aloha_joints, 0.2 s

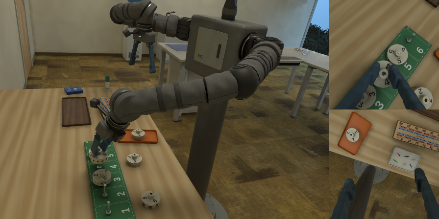R joints 95 50 -77 135 -119 124 -148, 347 -176 280, 0 0 -100, 20 -98 0, 124. L joints 87 27 -105 64 -77 61 -67, 684 97 101, 12 -49 -86, -97 -24 0, 18. Camera 996 793 637, -58 -69 -44, -79 60 11
[1.513, 0.478, -1.840, 1.119, -1.351, 1.062, -1.175, 0.15, 1.655, 0.865, -1.337, 2.352, -2.074, 2.165, -2.585, 1.00]

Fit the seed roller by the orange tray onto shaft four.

[1.507, 0.475, -1.839, 1.113, -1.351, 1.059, -1.178, 0.00, 1.655, 0.865, -1.337, 2.352, -2.074, 2.165, -2.585, 1.00]
